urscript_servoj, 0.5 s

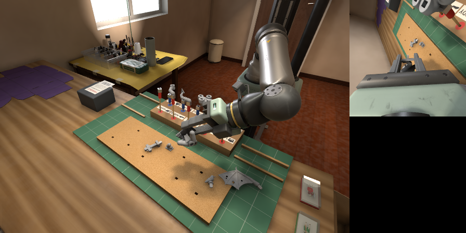R joints -5 63 20 40 -73 87 -13, 782 -38 156, 19 -80 -57, -53 41 -74, 33. Torso joints 449. Base. Camera 1122 138 491, -66 -44 -61, -56 83 0
servoj([-0.0844, 1.1029, 0.3426, 0.6972, -1.2707, 1.5199, -0.2300])
rq_move(178)
set_torso([0.449])
set_base([0.000, 0.000, 0.0000])

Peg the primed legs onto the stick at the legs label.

servoj([-0.1181, 1.0623, 0.3055, 0.7221, -1.2370, 1.5906, 0.1411])
rq_move(189)
set_base([0.000, 0.000, -0.0004])
